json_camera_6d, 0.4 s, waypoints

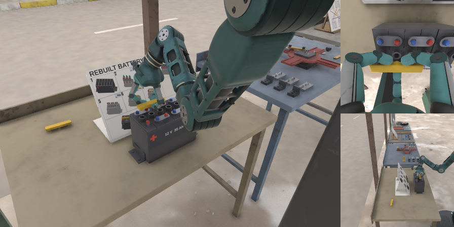R -71 -30 849, -1 82 57, 99 -6 10, 24, tips 0 -19 134, 15 9 134, -21 12 136. Base. Camera 664, 1 -82 -57
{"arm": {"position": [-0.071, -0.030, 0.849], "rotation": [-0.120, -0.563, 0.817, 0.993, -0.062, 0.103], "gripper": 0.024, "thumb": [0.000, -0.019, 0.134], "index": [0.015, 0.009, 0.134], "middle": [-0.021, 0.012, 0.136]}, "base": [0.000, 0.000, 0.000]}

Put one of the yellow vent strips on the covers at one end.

{"arm": {"position": [-0.071, -0.014, 0.859], "rotation": [-0.120, -0.544, 0.831, 0.993, -0.080, 0.091], "gripper": 0.010, "thumb": [0.000, -0.016, 0.132], "index": [0.010, 0.006, 0.131], "middle": [-0.013, 0.007, 0.131]}, "base": [0.000, 0.000, 0.000]}
